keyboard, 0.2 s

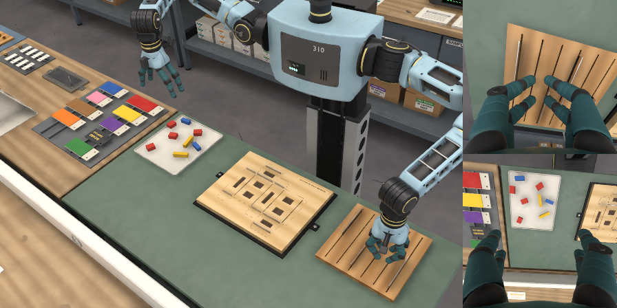R -306 829 1236, 0 100 0, 81 0 -58, 112, tips 19 -66 131, 19 66 131, -19 66 131, -19 -66 131. L 292 1060 727, -2 100 1, -89 -2 46, 12, tips 18 14 131, 19 -14 131, -19 -14 131, -19 14 131. Base. Camera 1124, -7 68 73, 99 10 0

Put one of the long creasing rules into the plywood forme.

L> d16 f2 s20 e7
